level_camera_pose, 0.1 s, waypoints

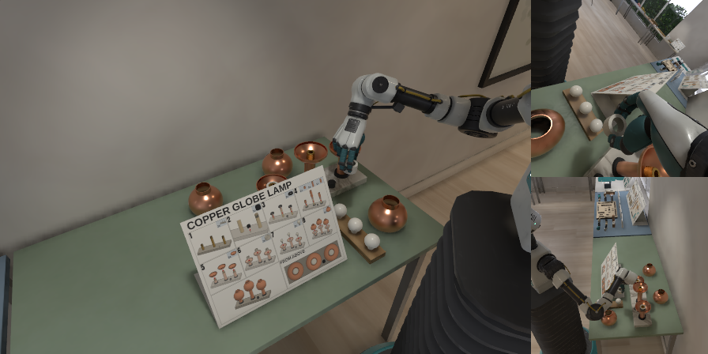R 228 633 815, 1 100 -1, -54 0 -84, 35, tips 15 21 124, 24 72 125, 5 72 125, -10 43 56, -22 42 51. Base. Camera 857, -3 64 77, 100 5 0
R557658454501600499446500416035t500500500i500500500m500500500r500500500l500500500 B500500500

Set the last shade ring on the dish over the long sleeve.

R550654461500600500442500419021t502516497i499493499m500492498l501499501
